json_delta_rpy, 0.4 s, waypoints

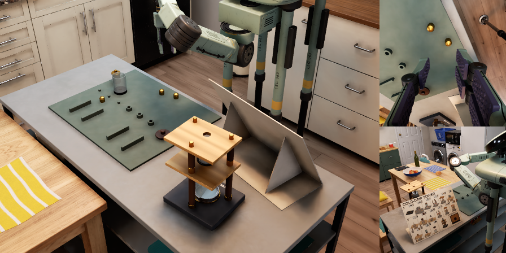R 375 -241 1015, 11 18 -98, -85 52 0, 38. Base. Camera 1507 1003 1828, -58 -57 -58, -70 72 -1

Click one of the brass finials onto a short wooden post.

{"arm": {"position": {"x": -0.5, "y": 1.5, "z": 0.4}, "rotation": {"roll": -0.2, "pitch": 0.0, "yaw": 0.0}}, "base": {"forward": -0.3, "left": 33.7, "turn_left": 4.3}}
